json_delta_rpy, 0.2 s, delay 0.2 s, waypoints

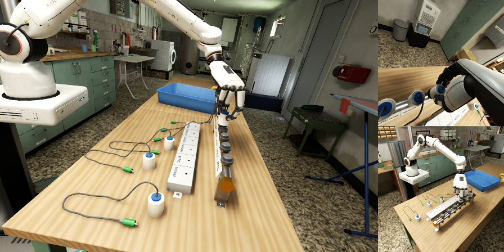R 802 -54 183, 0 0 -100, 56 -83 0, 32, tips 21 42 176, 34 94 178, 9 96 178, -15 61 80, -31 59 73. Base. Camera 577 -721 421, 12 90 -42, 99 -7 12

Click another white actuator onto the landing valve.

{"arm": {"position": {"x": 3.7, "y": -0.6, "z": -24.1}, "rotation": {"roll": -0.4, "pitch": -0.4, "yaw": -0.5}, "grip": 0.12, "thumb": {"thumb_x": 5.0, "thumb_y": 45.0, "thumb_z": -19.0}, "index": {"index_x": -3.3, "index_y": -23.6, "index_z": -8.0}, "middle": {"middle_x": -1.1, "middle_y": -24.5, "middle_z": -10.5}, "ring": {"ring_x": -0.1, "ring_y": -0.1, "ring_z": 0.2}, "little": {"little_x": 0.8, "little_y": -0.5, "little_z": 0.4}}, "base": {"forward": 0.0, "left": 0.2, "turn_left": 0.0}}
